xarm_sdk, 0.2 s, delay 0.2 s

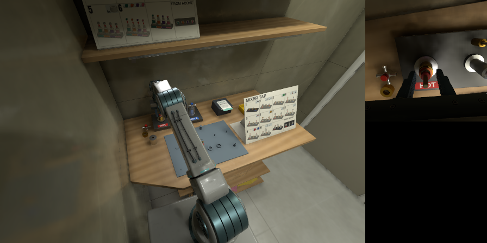R 746 63 87, 0 0 -100, 0 -100 0, 40. Base. Head -17 46. Camera 1 127 772, 67 -20 -72, -29 -96 0
arm.set_servo_cartesian([746.2, 62.5, 87.4, -180.0, 0.1, 0.0])
arm.set_gripper_position(310)
base.move(0.0, 0.0, 0.0)
head.move(-16.8, 45.9)

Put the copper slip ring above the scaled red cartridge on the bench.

arm.set_servo_cartesian([746.3, 62.6, 85.2, -180.0, 0.1, 0.0])
